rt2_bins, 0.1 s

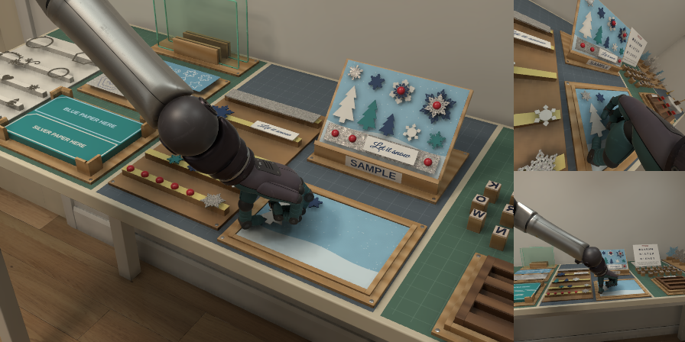R 335 -468 -3, 2 -3 -100, 46 -89 4, 21, tips 16 21 106, 17 71 107, 7 43 72, -10 41 63, -22 40 57. Base. Camera -425 -612 644, 80 18 -58, 21 -98 -2

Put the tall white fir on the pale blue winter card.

0 128 128 128 128 128 128 187 128 128 128 128 128 128 128 128 128 128 128 129 128 128 128 128 128 128
